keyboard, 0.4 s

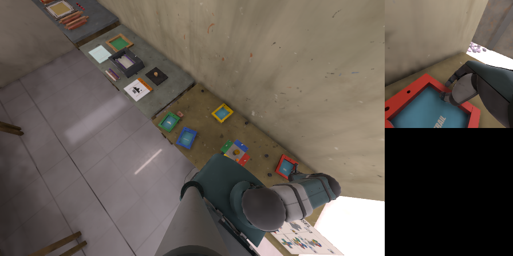R 811 1068 49, 18 88 43, 92 0 -39, 8, tips 16 30 123, 16 63 124, 6 43 73. Base. Camera 1892, 0 93 36, 100 0 0

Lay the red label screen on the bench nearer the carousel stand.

> f5 w1 z5 thumb 0 3 1 index 0 -2 1
